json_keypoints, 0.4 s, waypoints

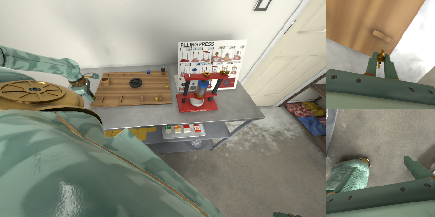R 351 -449 722, 0 0 -100, 0 -100 0, 110. L 181 657 853, 0 0 -100, -56 -83 -1, 17. Base. Head 40 55. Camera 124 46 1358, 44 37 -82, 64 -77 0
{"right": {"points": [351.6, -448.9, 841.9, 351.1, -383.8, 721.9, 351.2, -513.8, 721.8]}, "left": {"points": [180.6, 656.8, 972.8, 170.7, 642.0, 852.7, 191.2, 672.6, 852.9]}, "base": [0.0, 0.0, 0.000], "head": [0.695, 0.954]}

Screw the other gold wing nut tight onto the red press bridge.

{"right": {"points": [351.9, -448.9, 841.8, 351.3, -383.7, 721.9, 351.4, -513.7, 721.7]}, "left": {"points": [181.1, 656.8, 1004.8, 174.0, 645.9, 884.8, 188.9, 668.2, 884.9]}, "base": [-0.1, -0.1, 0.000]}
